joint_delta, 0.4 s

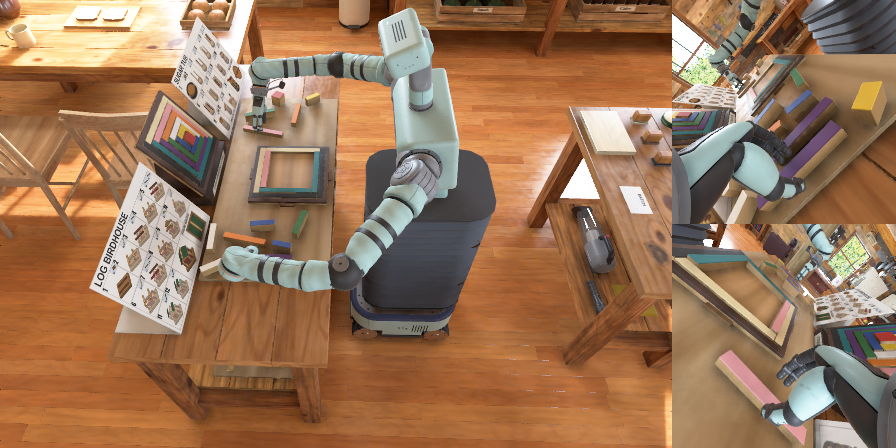R joints 56 53 -34 63 127 -93 -42, 581 -300 856, 0 0 -100, 21 98 0, 35, tips 13 15 105, 18 63 106, 3 63 105. L joints 58 68 -53 73 145 -87 -58, 525 330 855, 0 0 -100, 0 100 0, 30, tips 12 -18 105, 17 -60 105, 3 -61 106. Torso joints 219. Base. Camera 256 1052 2048, 2 -60 -80, -100 -3 -1

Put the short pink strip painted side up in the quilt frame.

R493498501499493508496499t500501500i500500500m500500500 L500500500500500500500501t500500500m500500500 B500500500
